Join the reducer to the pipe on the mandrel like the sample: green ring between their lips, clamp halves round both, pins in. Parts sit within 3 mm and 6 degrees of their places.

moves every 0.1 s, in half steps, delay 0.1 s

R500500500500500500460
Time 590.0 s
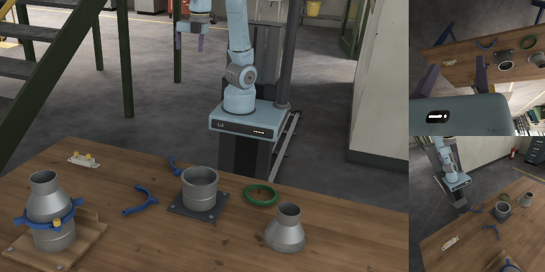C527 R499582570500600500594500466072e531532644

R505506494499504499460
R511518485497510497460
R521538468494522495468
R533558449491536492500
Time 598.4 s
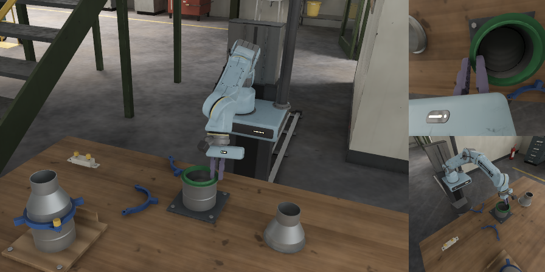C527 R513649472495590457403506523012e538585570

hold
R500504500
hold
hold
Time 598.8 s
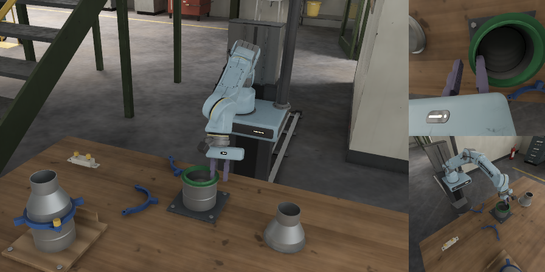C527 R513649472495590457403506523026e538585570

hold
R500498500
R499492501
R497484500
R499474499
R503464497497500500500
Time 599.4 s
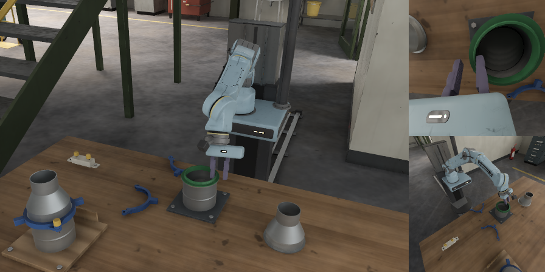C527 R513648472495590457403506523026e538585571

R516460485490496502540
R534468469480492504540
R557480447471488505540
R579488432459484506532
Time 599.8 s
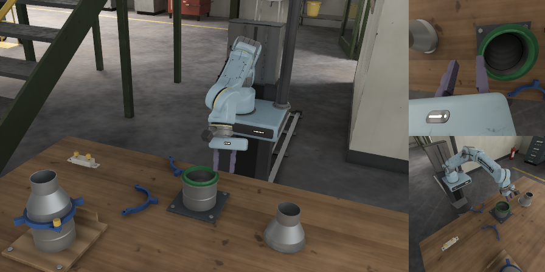C527 R517640469496587450402506520040e539582572

R595496427452480508500
R598502432451480509500
R594508439452482508500
R588520448456484506500
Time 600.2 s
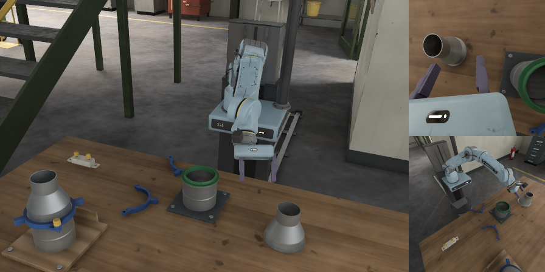C527 R535639454500566425400505505072e545584570

R569524463465488506500
R550522475475490504500
R526510486485494502500
R508504494
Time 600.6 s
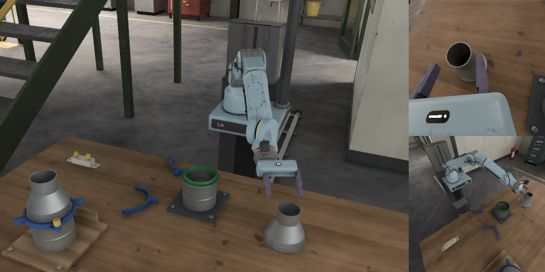C527 R551643446505545411400501494072e544591567

R504502498
hold
hold
hold
R500508494
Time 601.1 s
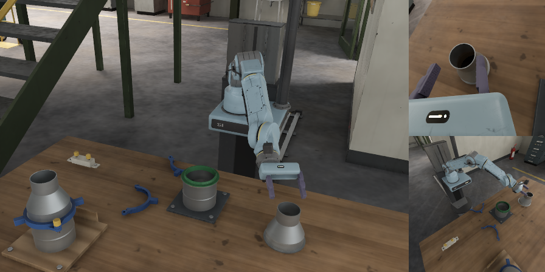C527 R552644445506542410400500493072e542593567

R501518487
R502528480
R503532473
R503532470
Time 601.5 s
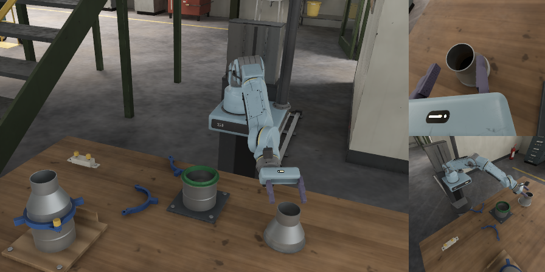C527 R552647442506542410400500493072e543598565

R504530472
R505520480
R507512490499500501460
R504504496499500501460
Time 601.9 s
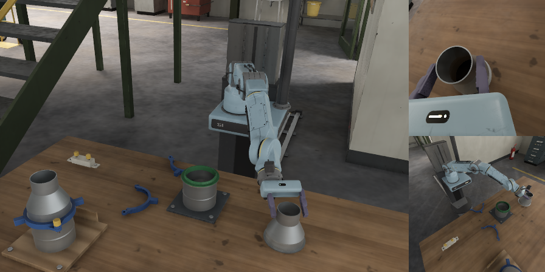C527 R553653437506543410400500493072e547610561

R503502497500500500460
R503500500500500500460
R501500501500500500490
R500500500500500500490
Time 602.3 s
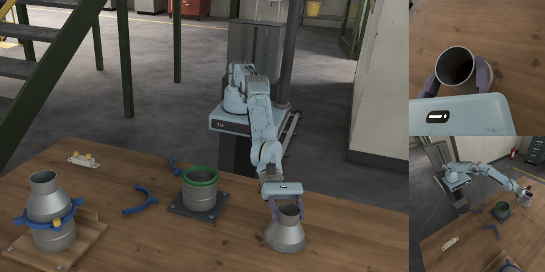C527 R554654436506542410400500493060e548612561

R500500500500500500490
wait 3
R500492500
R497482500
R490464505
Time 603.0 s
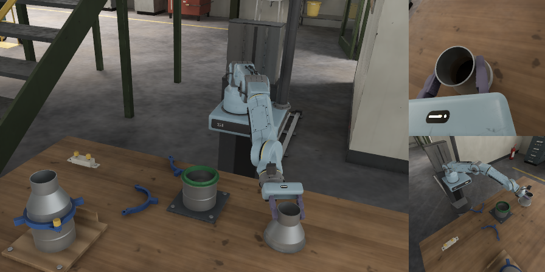C527 R554654436506542410400499493060e548612561

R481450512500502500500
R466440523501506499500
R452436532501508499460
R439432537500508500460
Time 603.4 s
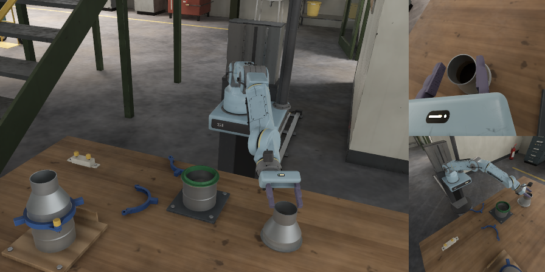C527 R550644438504542410400500495061e547602564

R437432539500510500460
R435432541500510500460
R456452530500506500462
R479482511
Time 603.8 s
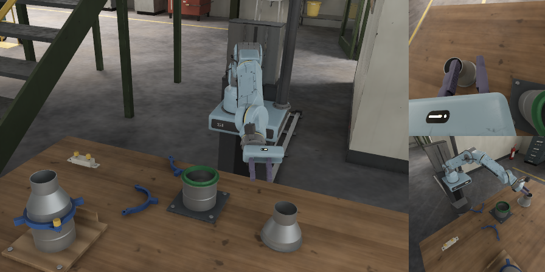C527 R537629447498542409400500502024e540584571

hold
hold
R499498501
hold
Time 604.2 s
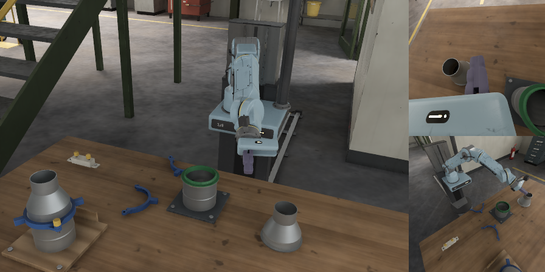C527 R534627448497542409400500503000e539581572

R501502499
R507508498
R520520496500498500540
R535536494500494500540
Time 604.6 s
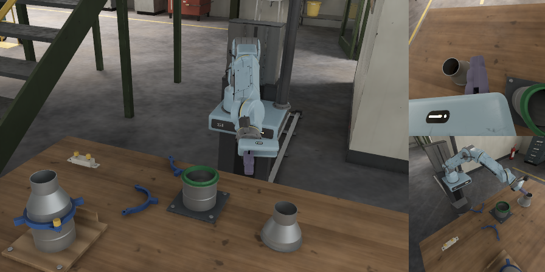C527 R535628448497542409400500503000e539582572

R549550491500492500540
R555560491500492500540
R555554491500492500540
R541542494500492500540
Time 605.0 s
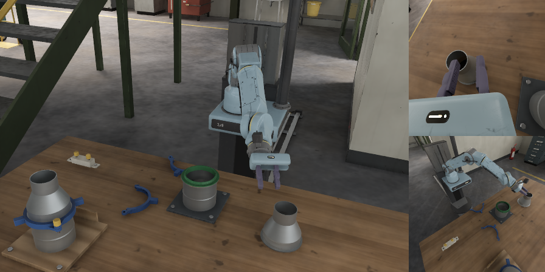C527 R546639446502542409400499497039e540587569

R525526496
R510510498
hold
hold
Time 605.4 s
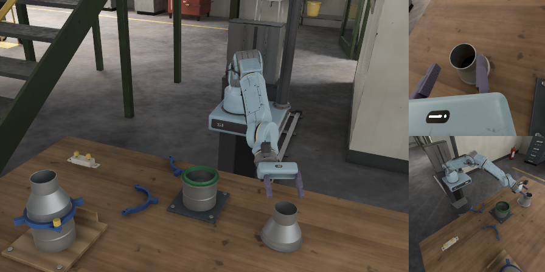C527 R551644446505542409400499494072e541592567

hold
hold
R500510494
R500518489
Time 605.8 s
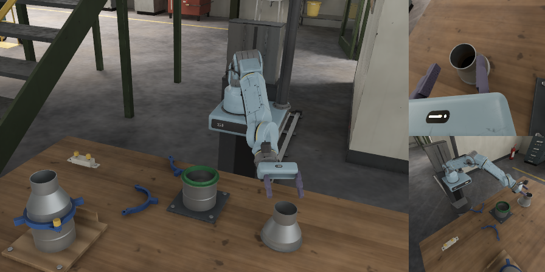C527 R551644445505542409400500494072e541592567

R501528479501498499500
R500530473
R500534470
R504528472
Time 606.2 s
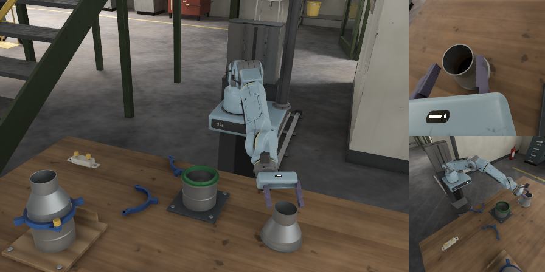C527 R551650441506543410400500494072e543600564

R506520481
R505512488500500500460
R504504496499500499460
R504502498500500500460
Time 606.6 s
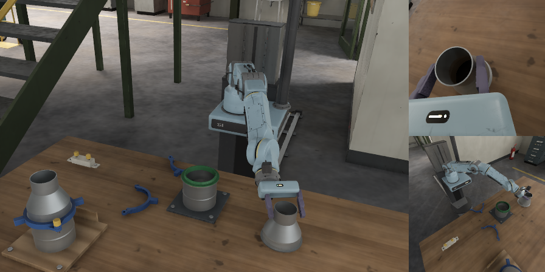C527 R551653437506543410400501494069e546610561

R500500500499500501460
R500500500500500500490
R499500499500500500490
R500500500500500500490
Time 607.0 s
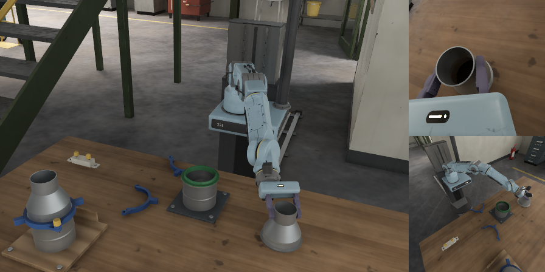C527 R552654437506543410400501494059e546610561

hold
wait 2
R500496500
R500492500
R500482500
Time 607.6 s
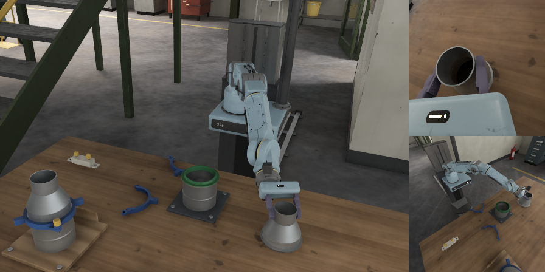C527 R552654437506542410400500494059e546610561

R500474500
R500472500
R501472501
R501478501
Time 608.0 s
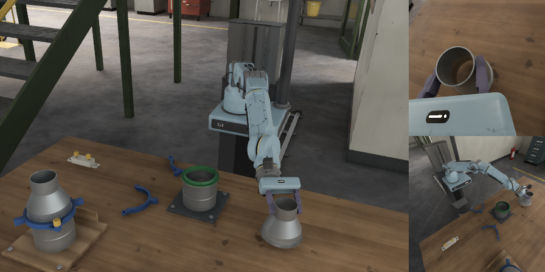C527 R552649437506543410400500494059e547608562

R500486500
hold
hold
hold
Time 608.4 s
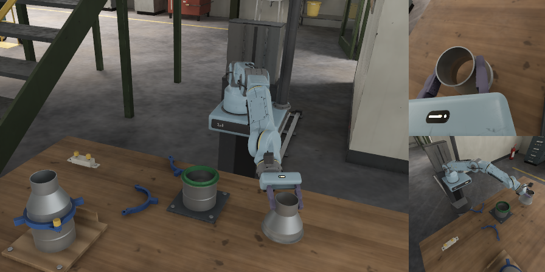C527 R552646437506543410400500494059e548606562

R493490505500502500500
R482480511
R466462523499504499500
R453450530499508499500
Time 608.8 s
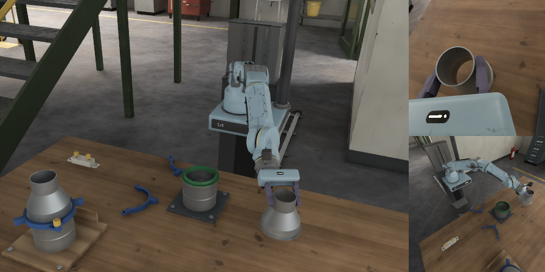C527 R549643438505542410400500495059e547603563

R445436536500508500500
R439430539501510499500
R434430542501510499500
R434430542500510500500
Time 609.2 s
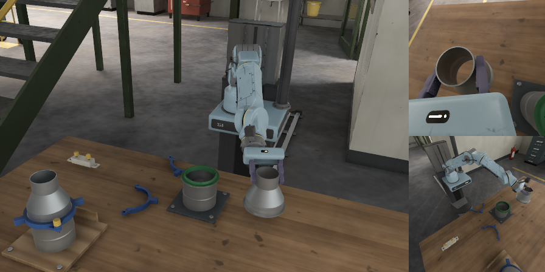C527 R537630446499542409400501501059e541587569

R432438544500510500500
R431450545500510500500
R428470548500512500500
R421486550500512500500
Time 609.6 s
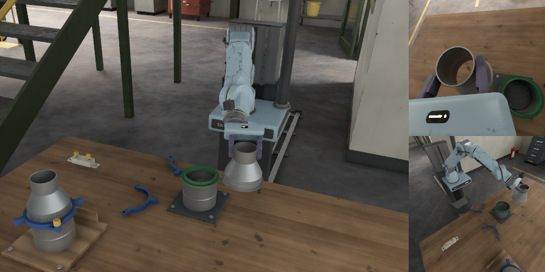C527 R522618456492542410400500509059e534573578

R417500554500512500500
R416508556501512499500
R424510553501512499500e456478533
R434510545500510500500e463482528
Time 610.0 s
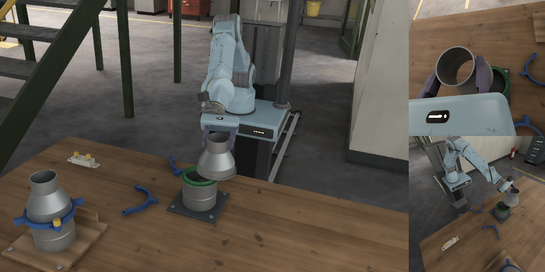C527 R505619468484543411402500518059e523565587

R453508533500508500500
R470504521
R488500510
R496500504
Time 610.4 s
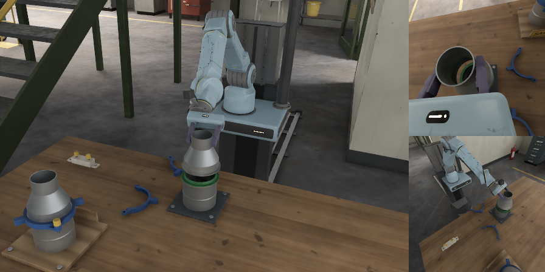C527 R496620474480543412403500522059e517563591

hold
hold
R500508500
R500518500
R499526499
